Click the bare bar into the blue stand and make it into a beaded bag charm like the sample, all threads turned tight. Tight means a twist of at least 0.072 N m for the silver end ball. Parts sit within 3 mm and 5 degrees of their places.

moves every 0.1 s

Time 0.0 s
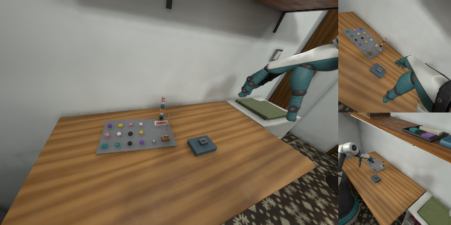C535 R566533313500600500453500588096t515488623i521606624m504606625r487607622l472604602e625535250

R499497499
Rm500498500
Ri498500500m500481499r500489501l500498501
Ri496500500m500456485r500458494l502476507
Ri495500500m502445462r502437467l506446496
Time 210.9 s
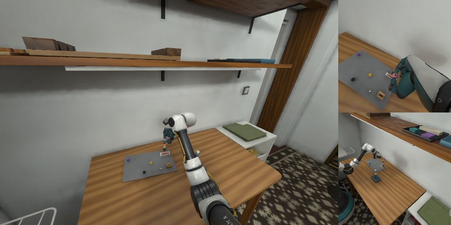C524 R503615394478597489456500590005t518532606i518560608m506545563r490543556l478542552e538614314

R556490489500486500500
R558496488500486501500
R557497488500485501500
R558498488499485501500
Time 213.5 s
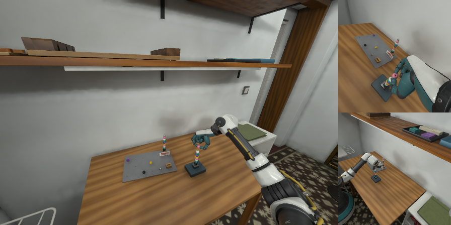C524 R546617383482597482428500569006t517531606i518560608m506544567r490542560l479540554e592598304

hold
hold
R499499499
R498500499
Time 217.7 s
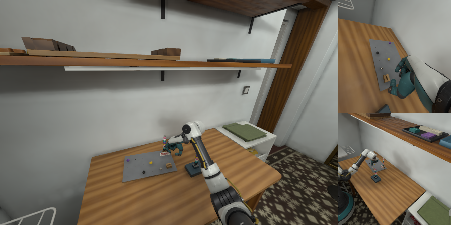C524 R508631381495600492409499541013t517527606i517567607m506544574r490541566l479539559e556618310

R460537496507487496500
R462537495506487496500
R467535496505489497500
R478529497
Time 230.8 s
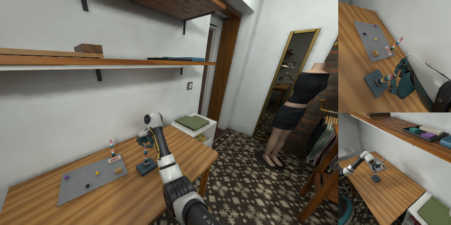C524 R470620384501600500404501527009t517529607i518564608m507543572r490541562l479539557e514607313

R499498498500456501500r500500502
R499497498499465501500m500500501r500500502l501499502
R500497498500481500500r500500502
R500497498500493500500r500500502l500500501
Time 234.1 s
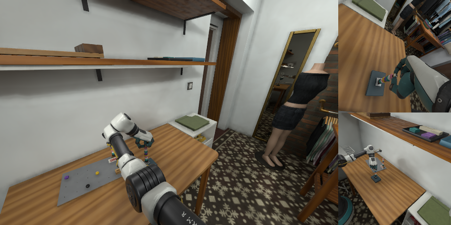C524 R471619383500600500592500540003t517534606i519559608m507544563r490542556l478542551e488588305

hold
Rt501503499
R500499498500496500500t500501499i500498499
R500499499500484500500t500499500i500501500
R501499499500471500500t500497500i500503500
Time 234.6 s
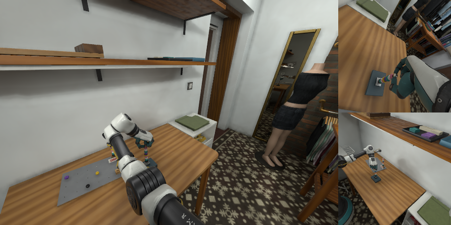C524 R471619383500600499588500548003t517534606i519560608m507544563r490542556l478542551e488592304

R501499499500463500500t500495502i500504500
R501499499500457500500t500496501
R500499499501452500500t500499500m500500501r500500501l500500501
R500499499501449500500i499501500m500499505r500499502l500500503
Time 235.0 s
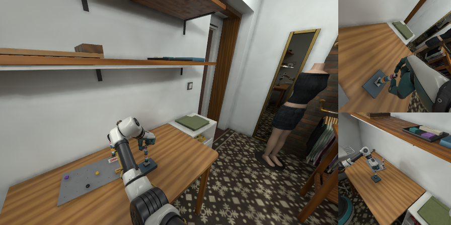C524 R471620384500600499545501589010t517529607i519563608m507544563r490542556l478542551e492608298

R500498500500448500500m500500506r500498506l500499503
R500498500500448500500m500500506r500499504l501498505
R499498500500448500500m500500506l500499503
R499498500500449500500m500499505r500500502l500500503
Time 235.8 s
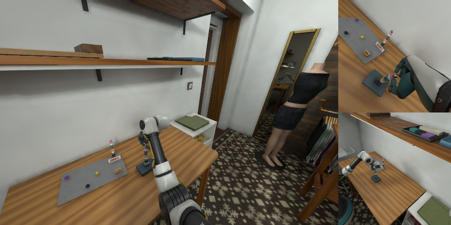C524 R471620384501600501416500554009t517530606i518564608m507543574r490541564l478540558e511612309

R498498499499450500500r500500502
R499497498499453501500
R499497498499458501500r500499501l501499501
R500497497500470501500
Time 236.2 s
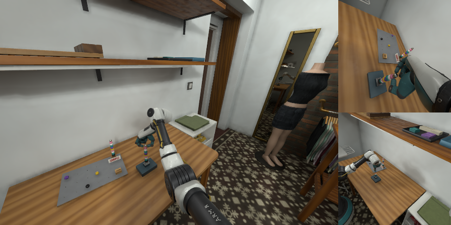C524 R470620384500600500400500490009t517530606i518564608m507543574r490541566l478540559e514597318

R499498497500486500500
R500499498500497500500
R500498498
hold
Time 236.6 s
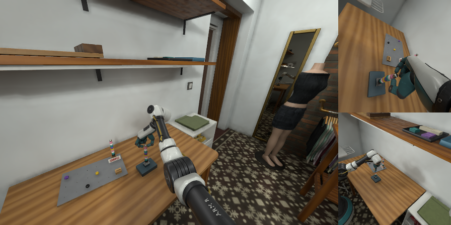C524 R470620384500600500403500478009t517530606i518564608m507543574r490540566l479539560e513593320

hold
Rt500505500i500495500
hold
Ri500495500
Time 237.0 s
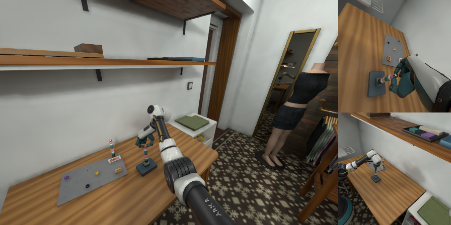C524 R470620384500600500402500478004t517533607i518560609m507543574r490540566l479539560e513593320

Rt500499500i500499500
Rt501500499i501497498l500500499
Rt501502498i501495497m500500497r500500497l500500498
R500498498500505500500t501504497l501500497
R500498499500519500500t500505498i501494498m500500497r500500497
R501498499500532500500t500505498m500500497r500500497l501501497
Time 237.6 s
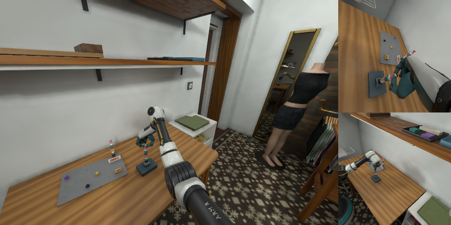C524 R470620384500600500400500495002t518533606i518559608m507543570r490540563l479539557e514597318

R501498498500541500500m500500497r500500497
R501497498500547499500m500500497r500500497l500500498
R501498498500551499500m500500497r500500497l500500498
R501498498500551500500
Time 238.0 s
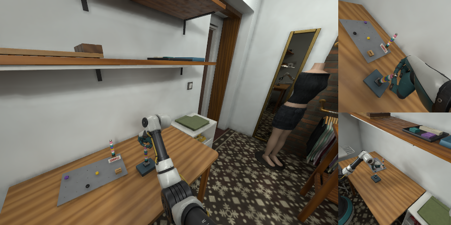C524 R471620384500600499419500559002t517534606i519559608m507543566r490540559l479540554e512611309

R501498498500551500500m500500497r500501498l500501498
R500498498500551499500
R500498498500552499500
R500498497500552499500m500501499r499501499l500501499
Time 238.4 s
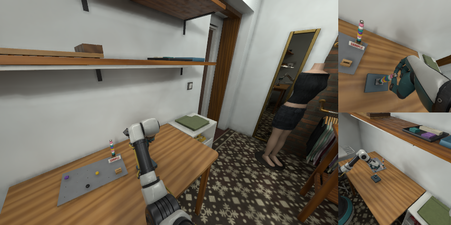C524 R471620384499600499479501598002t517534606i519559608m507543564r490541558l479540552e501615299

R500498497500552499500
R500497498500552498500
R500497498500552498500t501504498m500501499r500501499l500501499
R499497498501551499500
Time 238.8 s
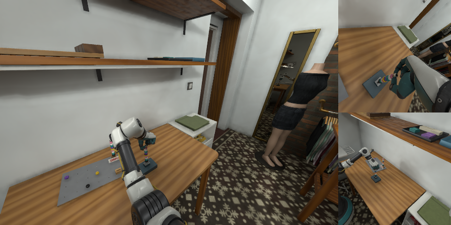C524 R471620384500600499551501586003t517534606i519558608m507545563r490542557l478542551e492608298

R499498498501547499500
R500497497500542500500r500501499
R500497498500537500500
R500497498500526500500
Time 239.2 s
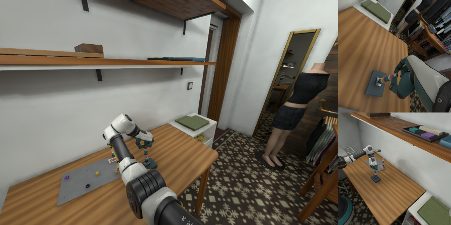C524 R471620383500600500590500544003t517534606i519558608m507545563r490543556l478542551e488592304

hold
hold
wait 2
Rt501504498
R500498499500496500500t500502499i500498499
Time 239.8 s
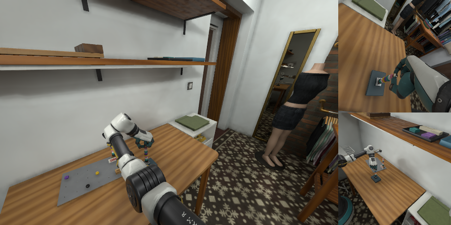C524 R471620383500600499592500540003t517534606i519558608m507545563r490543556l478542551e488588305

R500498499500484500500t500499500i500501500
R500498499501471500500t500497501i500503500
R501499498501463500500t500495501i500504500
R500499499500457500500
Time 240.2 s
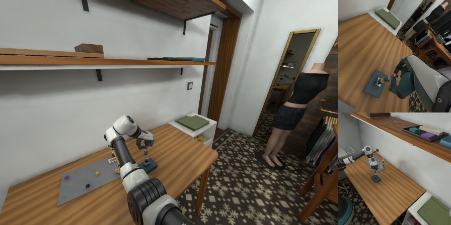C524 R471620383500600500572500569007t517531607i518561608m507545563r490543556l478542551e489601300

R500499499500452500500t500499499i499503500m500500502r500499502l500499501
R500498500500449500500m500499506r500497503
R500498500500449500500m500498507r500498506l500499504
R500498500501448500500m500499507r500499504l501498506
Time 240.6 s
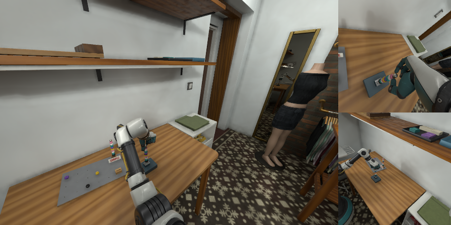C524 R471620384500600499510501599009t517529606i518564608m507544568r490540559l478541552e495612297

R499499499501448500500m499500506r500500503
R499499499500449500500r500500502l500500503
R499498500500449500500r500500502l500500502
R499498500500449500500m500500501r500500502
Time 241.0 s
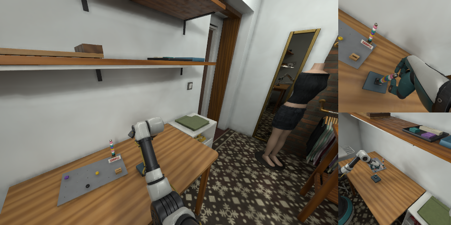C524 R471620384501600500441500580009t517529606i517565608m506543573r490540563l478540558e506615303

R498498499499449500500r500500502
R498498498499448500500r500500502l501500501
R499497498499449501500r500500502
R499498498499454501500
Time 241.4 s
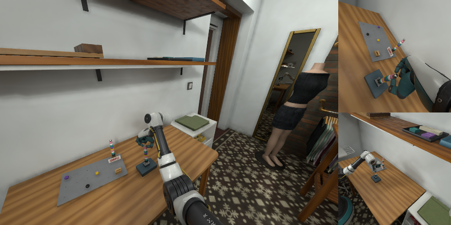C524 R470620384501600501402501521009t517529606i517565608m506543574r490540565l479540559e514606314

R499498498499458501500
R499498498499470501500l500499500
R500497498
R501498498500497500500
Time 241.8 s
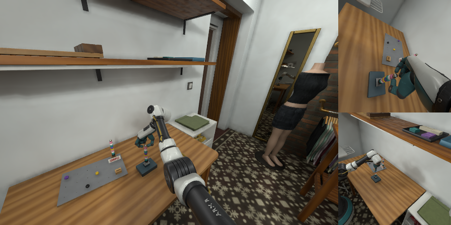C524 R470620384500600500402500478009t517529606i517565608m506543574r490540566l479539559e513593320

hold
R500498498
Rt500505500i501494499
hold
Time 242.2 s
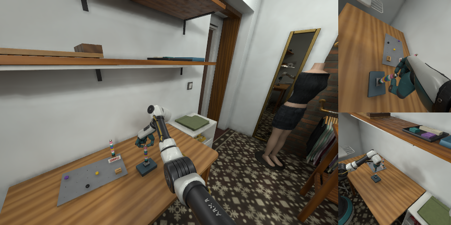C524 R470620384500600500402500478006t517532606i518562608m506543574r490540566l479539559e513593320

hold
Rt500499500i500499500
Rt500500499i500498499m500500499r500500499
Rt501502498i501496498m500500497r500500497l500500498
R500498498500505500500t501504498i501495498l501500497
R500498499500520499500t501505498i501494498m500500497r500500497
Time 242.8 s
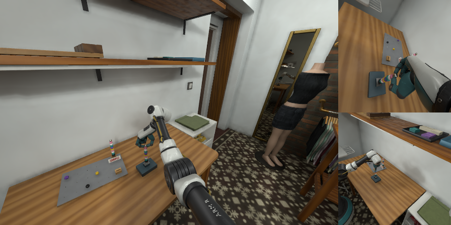C524 R470620384500600500401500484003t518533606i519559607m506543571r490540563l479539557e514594319

R501498499500534499500m500500497r500500497l501501497
R501498498500543500500t500505498m500500497r500500497
R501498498501548500500m500500497r500500497l500500498
R501498498501550500500m500500497r500500497l500500498
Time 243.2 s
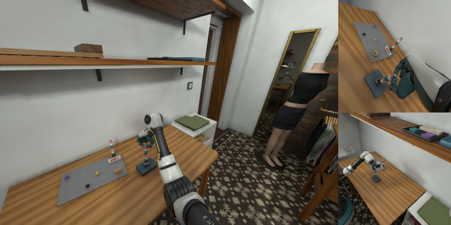C524 R471620384500600500410500545002t517534606i519559608m506543567r490540560l479539554e513609312

R501499498500552500500
R500499498500552500500m500500497r500501498l500501498
R500498498500551499500
R500498498500551499500
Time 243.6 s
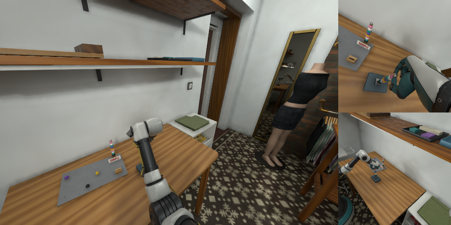C524 R471620384499600500464500593002t517534606i519559608m506543564r490540558l479540552e504615301

R500499498500551499500i501494497m500501499r499501499l500501499
R500498497500552499500
R500498497500552499500
R499498498500552499500m500501499r500501499l500501499
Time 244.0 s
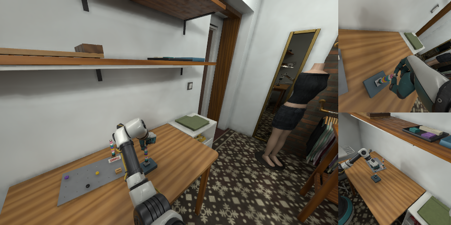C524 R471620384499600500527501596002t517534606i519559608m506544563r490541557l478541551e494611297

R499498498500551499500
R499498498500547499500
R499498498500541500500
R499498498500536500500
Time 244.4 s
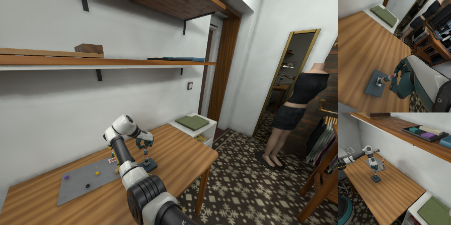C524 R471620383500600500585500553003t517534606i519558608m506545563r490542556l478542551e489597302

R500498498500524500500
R501498498500510500500
hold
R500498498
R500498498500500500500
hold
Rt501502499i501497498r500501500
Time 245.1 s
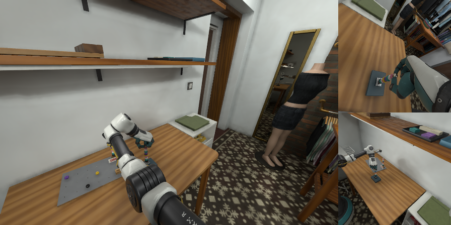C524 R471620383500600500592500540003t517534606i519558608m506545563r490542556l478542551e488588305

R500498498500499500500t500501500i500499500r500501500
R500498499500493500500t500498500i500502500r500499500
R500499499500480500500t500496500i500504500r500499500
R500499499500469500500t500496501i500504500
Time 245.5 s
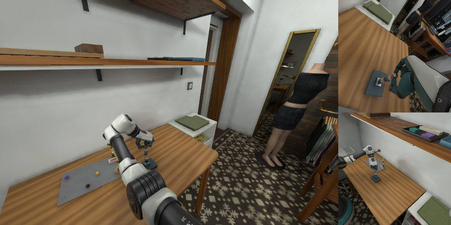C524 R471620383500600499583500556007t517531606i519562608m506545563r490541556l478542551e488593304

R500499499500461500500t500497501
R500498499501454500500t500499500i499502500m500499504r500500503l500499501
R500498499501450500500m500498507r500499504l501498505
R501498499500449500500m500498508r500499507l500498504
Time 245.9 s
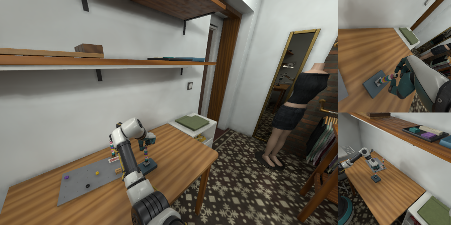C524 R471620384500600500532500595010t517529606i518564608m506543568r490541559l478540554e492609297

R500498500500449500500m500500506l501498504
R500498500500449500500m500501505r500500504l500499504
R499498500501448500500r500500502l501500504
R499498500500449500500m500500502r500500502
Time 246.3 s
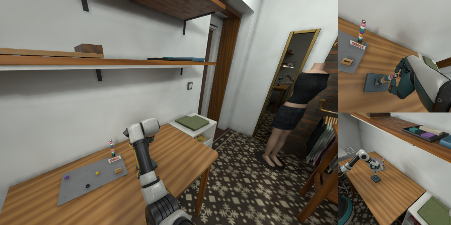C524 R471620384501600500460500591010t517529606i518564608m506544574r490540564l479539558e501615299

R499498500500449500500r500500502
R499497499500449501500l500500501
R499498499500449501500
R499498499499448500500
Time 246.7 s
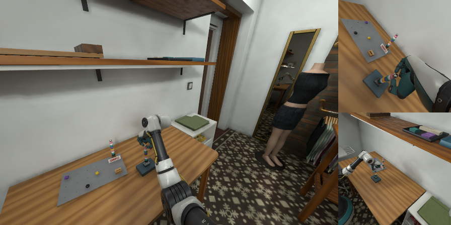C524 R470620385501600501409500541010t517529606i518564608m506543574r490540566l479539560e512611309

R499498499499451500500
R499498498499454501500
R499498497499460501500
R499497497500475500500
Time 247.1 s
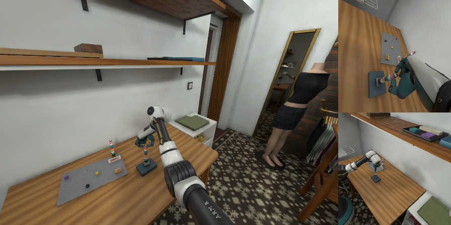C524 R470620384500600500402500481010t517529606i518564608m506543574r490540566l479539560e514596318

hold
R500498498500499500500
hold
hold
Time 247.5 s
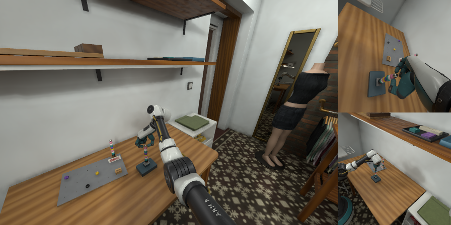C524 R470620384500600500402500478010t517529606i518564608m506543574r490540566l479539560e513593320

Rt500505500i500495500
R499498498500500500500
Ri501495500
Rt500501500i501494500
Rt500498499i500498499
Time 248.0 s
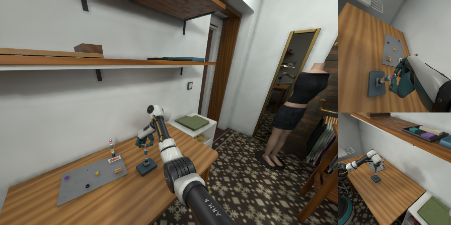C524 R470620384500600500402500478004t517532607i518559609m506543574r490540566l479539560e513593320

Rt500501498i500497497m500500499r500500498l500500499
Rt501505497i501496496m500500497r500500497l501500497
Rt501505498i501496498
R501498499500508500500t501505498i501495498m500500497r500500497
R501498499500523500500m500500497r500500497l500500498
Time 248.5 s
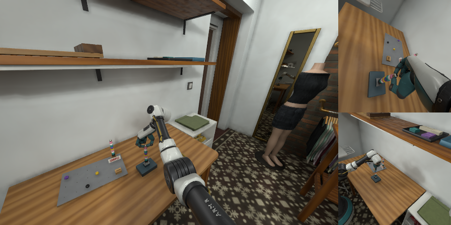C524 R470620384500600500402500482003t518533606i519559608m506543571r490540563l479539557e514594319

R501499498500536500500i501494498m500500497l500500498
R500498498500544500500m500500497r500500497l500500498
R500498498500548500500m500500497l500501498
R501499498500550500500m500500497r500501497l500501498
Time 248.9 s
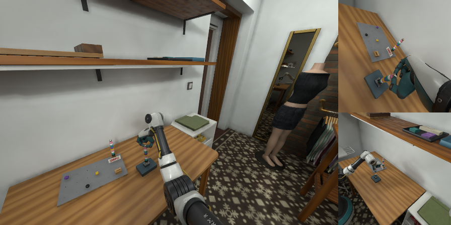C524 R470620384500600500408500540002t518534606i519558608m506544567r490540560l479540554e513610311

R501499498500551499500
R500499498500552499500m500500497r500501498l500501498
R500498497500552499500
R500498497500552499500
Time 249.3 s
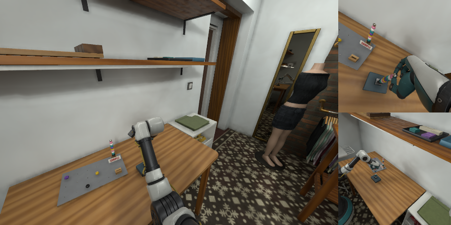C524 R471620384499600499459500591002t518534606i519559608m506544564r491541557l478541552e503615301

R500499498500551499500m500502499r499501499l500501499
R499499497500551498500
R499498497500551498500
R499498498500552499500
